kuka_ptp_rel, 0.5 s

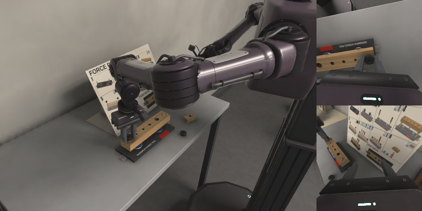R joints 52 75 -95 133 3 -30 -113, 439 -119 159, 67 47 -58, 57 -82 0, 70. L joints 83 50 -101 92 -74 -5 101, 487 264 87, -1 0 -100, 52 86 0, 28. Torso joints 783. Base. Camera 165 864 684, 28 -78 -55, -93 -37 5

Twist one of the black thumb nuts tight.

R: PTP_REL {A1 0.25, A2 0.26, A3 0.18, A4 0.37, A5 -0.45, A6 -0.12, A7 0.35}
L: PTP_REL {A1 5.72, A2 -0.87, A3 -7.76, A4 1.02, A5 3.41, A6 3.35, A7 -55.90}
L: GRIP(0.0)
SET_torso({t1 -2.4})
